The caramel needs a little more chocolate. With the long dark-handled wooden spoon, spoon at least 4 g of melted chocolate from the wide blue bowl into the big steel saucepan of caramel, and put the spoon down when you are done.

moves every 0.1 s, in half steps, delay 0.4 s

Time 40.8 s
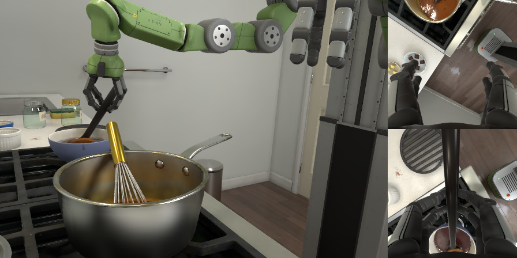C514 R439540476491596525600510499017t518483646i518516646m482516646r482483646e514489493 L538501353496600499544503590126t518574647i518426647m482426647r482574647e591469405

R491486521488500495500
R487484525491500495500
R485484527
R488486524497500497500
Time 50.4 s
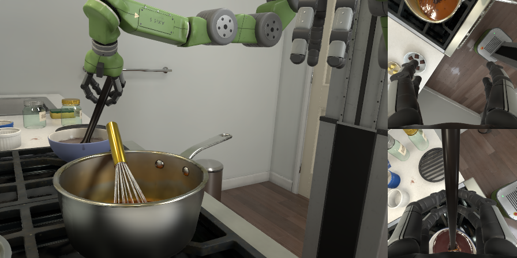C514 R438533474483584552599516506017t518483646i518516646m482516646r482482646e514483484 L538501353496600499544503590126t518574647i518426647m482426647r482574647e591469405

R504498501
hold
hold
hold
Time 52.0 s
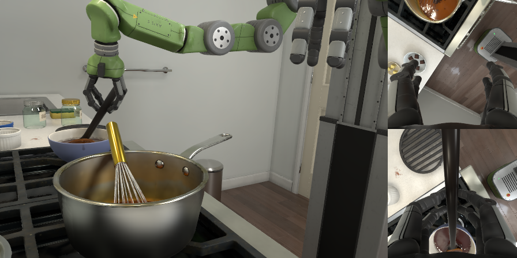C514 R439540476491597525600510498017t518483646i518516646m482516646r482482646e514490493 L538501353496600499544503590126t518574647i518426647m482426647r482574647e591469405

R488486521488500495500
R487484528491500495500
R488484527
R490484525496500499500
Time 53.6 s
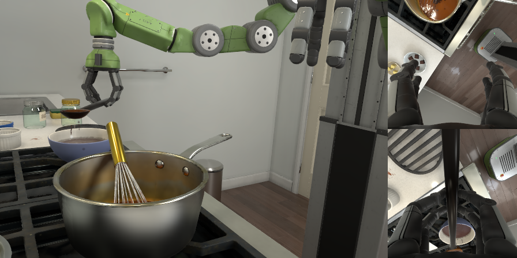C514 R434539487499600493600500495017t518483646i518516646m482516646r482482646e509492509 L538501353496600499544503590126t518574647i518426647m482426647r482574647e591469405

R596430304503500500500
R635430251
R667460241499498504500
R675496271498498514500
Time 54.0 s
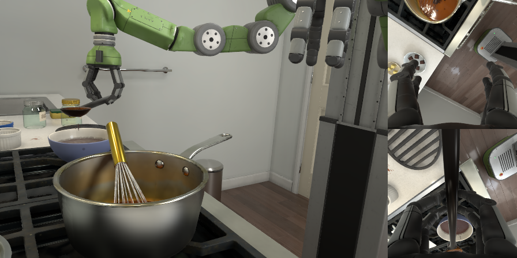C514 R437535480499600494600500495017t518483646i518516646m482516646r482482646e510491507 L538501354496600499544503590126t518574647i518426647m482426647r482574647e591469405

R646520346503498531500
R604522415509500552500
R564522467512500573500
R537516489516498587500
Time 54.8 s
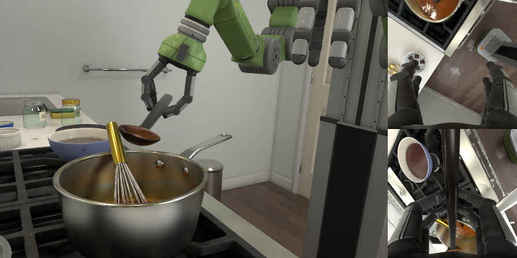C514 R484530414456590502590544498017t518483646i518516646m482516646r482482646e544501475 L538501353496600499544503590126t518574647i518426647m482426647r482574647e591469405

R502498501512492564500
R502502504506494546500
R499502504501496527500
R499500504
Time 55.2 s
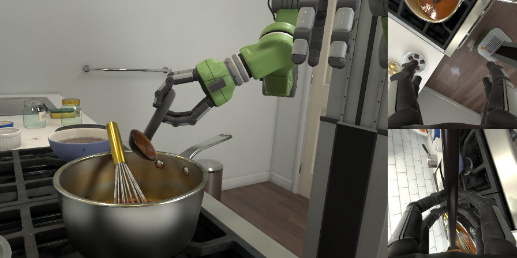C514 R485529414411545508546588509017t518483646i518516646m482516646r482483646e561517481 L539501353496600499544503590126t518574647i518426647m482426647r482574647e591469405

hold
hold
hold
hold
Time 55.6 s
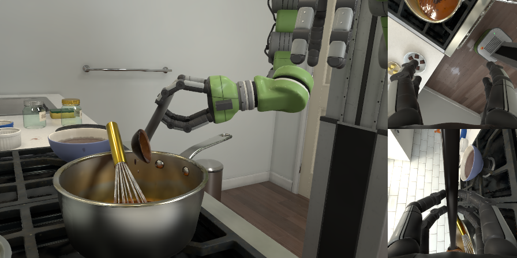C514 R485529414402518505519597514017t518483646i518516646m482516646r482483646e565523486 L538501353496600499544503590126t518574647i518426647m482426647r482574647e591469405

hold
hold
hold
Rt500516493i501476489m501475488r501523490
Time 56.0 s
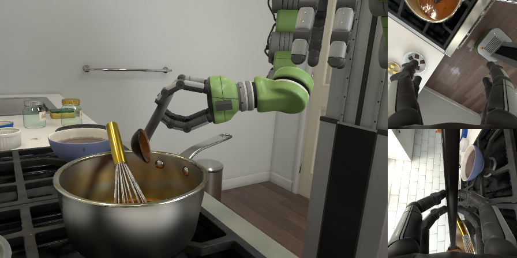C514 R485529414402518505518597514017t518483646i518516646m482516646r482483646e565523486 L538501353496600499544503590126t518574647i518426647m482426647r482574647e591469405

R499498504
hold
hold
hold
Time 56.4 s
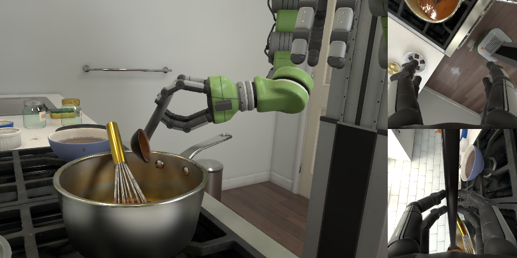C514 R485529414402518506519597514017t518483646i518516646m482516646r482483646e565523486 L538501353496600499544503590126t518574647i518426647m482426647r482574647e591469405

hold
R502498504497502487500
R500496503496504473500
R500492503495504462500
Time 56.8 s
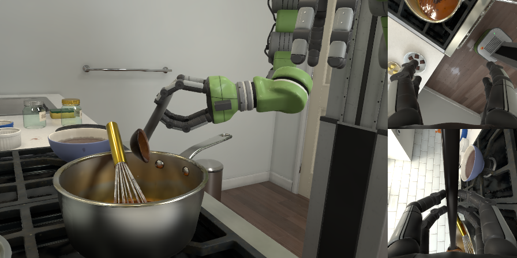C514 R485529414402518506519597514017t518483646i518516646m482516646r482483646e565523486 L538501353496600499544503590126t518574647i518426647m482426647r482574647e591469405

R499494504493504458500
R497494503493504455500
R496492502493506452500
R496490502493506450500
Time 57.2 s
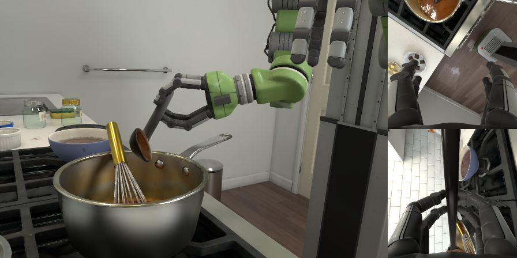C514 R485529414405530507530595512017t518483646i518516646m482516646r482483646e565522485 L538501353496600499544503590126t518574647i518426647m482426647r482574647e591469405

R495490503491504448500
R491488508489504441500
R484484510487504437500
R473478517487504434500
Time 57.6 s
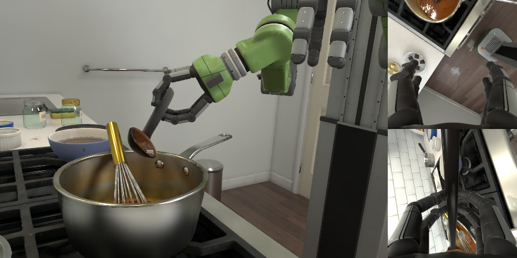C514 R484529414423563508563577506017t518483646i518516646m482516646r482482646e558514479 L538501353496600499544503590126t518574647i518426647m482426647r482574647e591469405

R460478529488502433500
R428478562489502439500
R397482602489502447500
R376490649494502464500
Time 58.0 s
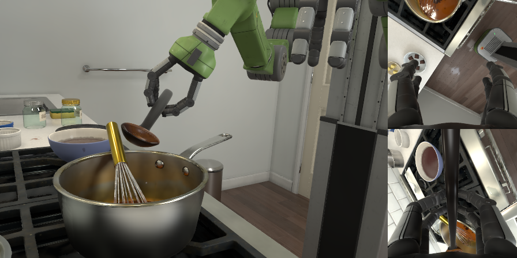C514 R483528415451587504587549500017t518483646i518516646m482516646r482482646e550506475 L538501353496600499544503590126t518574647i518426647m482426647r482574647e591469405

R372502682498502480500
R380520697504502495500
R397534690509500502500e450500578
R431536643516500506500e469502550
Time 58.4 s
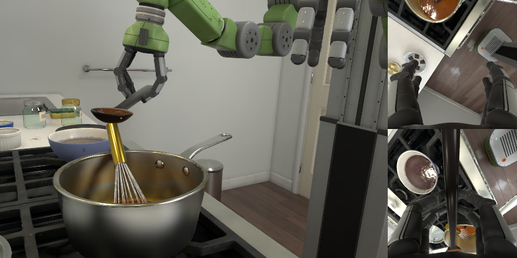C514 R467524429490600498599509496017t518483646i518516646m482516646r482482646e529491478 L538501353496600499544503590126t518574647i518426647m482426647r482574647e591469405

R463528589520500507500e485502518
R487518549528500507500
R497508531530498507500
R501504514530498507500
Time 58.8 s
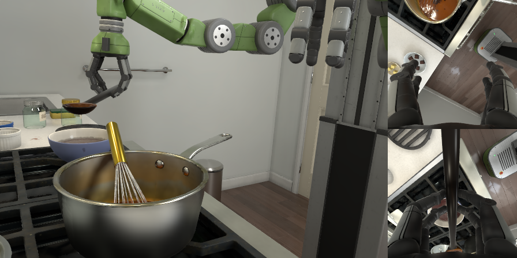C514 R443529468496600501600505496017t518483646i518516646m482516646r482482646e515488496 L538501354496600499544503590126t518574647i518426647m482426647r482574647e591469405

R503502503529498509500
R504500493528496510500
R502498486528496510500
R501496483525496508500
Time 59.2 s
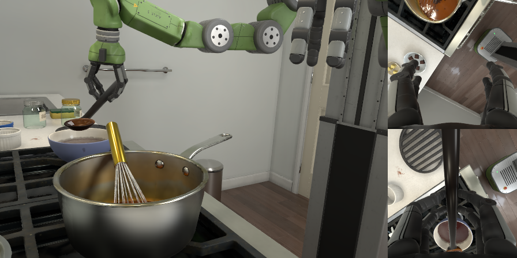C514 R439533479491598519600509498017t518483646i518516646m482516646r482482646e514489498 L538501353496600499544503590126t518574647i518426647m482426647r482574647e591469405

R501498483522496505500
R502500486516498503500
R502500488514500502500
R502500491513500500500
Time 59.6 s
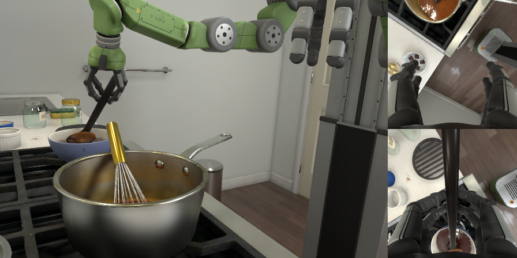C514 R439533478485591538599515502017t518483646i518516646m482516646r482482646e515488492 L538501354496600499544503590126t518574647i518426647m482426647r482574647e591469405

R504500493510500501500
hold
hold
R503496503500498500500
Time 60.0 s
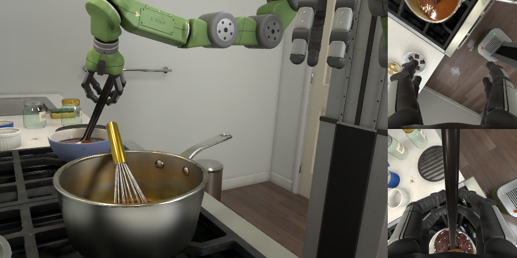C514 R438533475483585549599516506017t518483646i518516646m482516646r482482646e515485486 L538501353496600499544503590126t518574647i518426647m482426647r482574647e591469405

hold
hold
hold
hold
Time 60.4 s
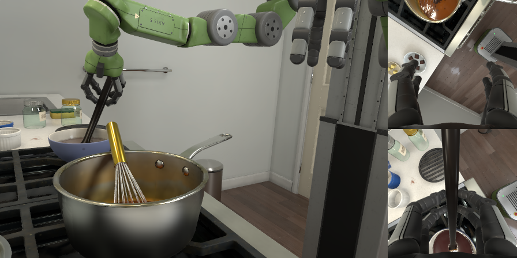C514 R438533474483584552598516506017t518483646i518516646m482516646r482482646e514484484 L538501353496600499544503590126t518574647i518426647m482426647r482574647e591469405

R503500500
hold
R504498501
hold
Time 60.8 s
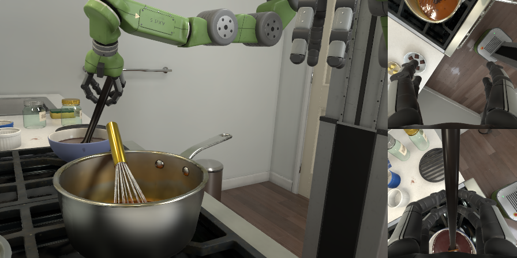C514 R438533474483584552598516507017t518483646i518516646m482516646r482482646e514484484 L538501353496600499544503590126t518574647i518426647m482426647r482574647e591469405

hold
hold
R503502500494502498500
R503508500490504497500
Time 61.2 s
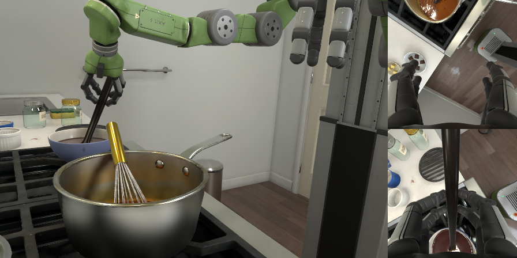C514 R439533473483584552598516507017t518483646i518516646m482516646r482482646e514484484 L538501353496600499544503590126t518574647i518426647m482426647r482574647e591469405

R503512503484504494500
R504514508478504495500
R504516517475504495500
R506518521471502494500
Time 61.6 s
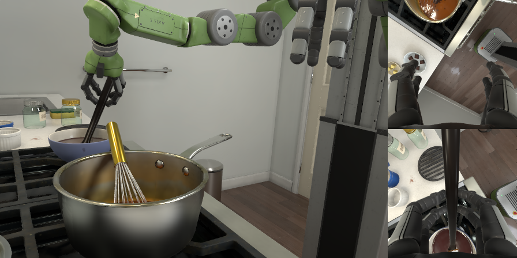C514 R439534473484585550599515506017t518483646i518516646m482516646r482482646e514484484 L538501353496600499544503590126t518574647i518426647m482426647r482574647e591469405

R505522525465502495500
R505522525461504494500
R505528522457504493500
R503528518457502493500
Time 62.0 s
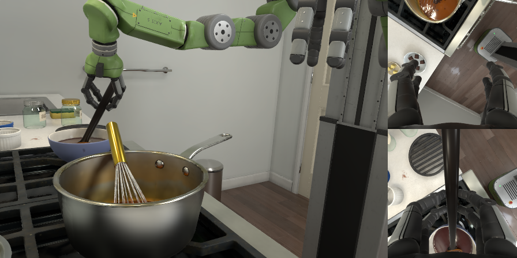C514 R439538474489592537599512501017t518483646i518516646m482516646r482482646e513486488 L538501353496600499544503590126t518574647i518426647m482426647r482574647e591469405

R499514517467500493500
R496496517480500493500
R491488521488500495500
R487486525491500495500
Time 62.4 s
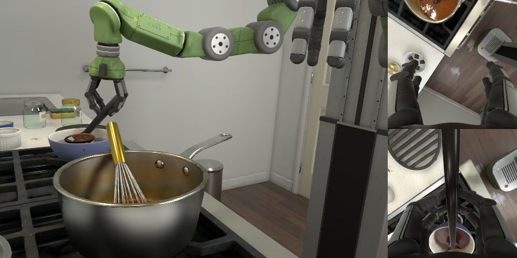C514 R440544478495600506600506496017t518483646i518516646m482516646r482482646e515496501 L538501353496600499544503590126t518574647i518426647m482426647r482574647e591469405

R485484527
R487484525496500499500
R493486518
R498486512
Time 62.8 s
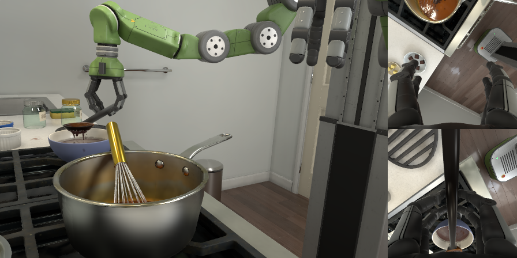C514 R438544481498600496600502496017t518483646i518516646m482516646r482482646e513496505 L538501353496600499544503590126t518574647i518426647m482426647r482574647e591469405

R501488508
R501490506
R501490506
R501490506
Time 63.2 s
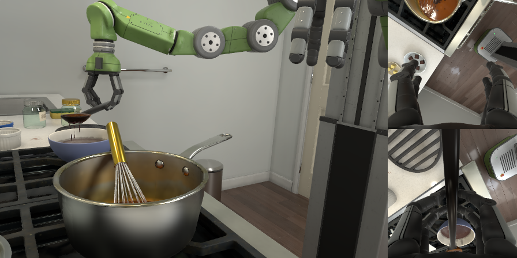C514 R435541485499600493600500496017t518483646i518516646m482516646r482482646e510493508 L538501354496600499544503590126t518574647i518426647m482426647r482574647e591469405

R501492506
R502494504
R502494504
R508490494
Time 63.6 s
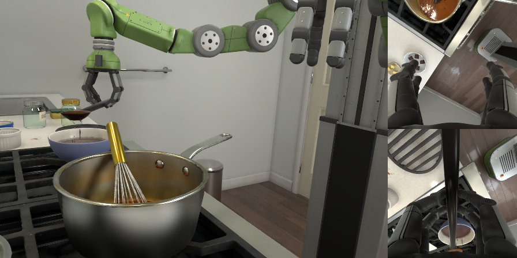C514 R435539486499600493600500496017t518483646i518516646m482516646r482482646e509492508 L538501353496600499544503590126t518574647i518426647m482426647r482574647e591469405

R528470445501500498500
R554448381504500498500
R596430304
R635432251502500501500
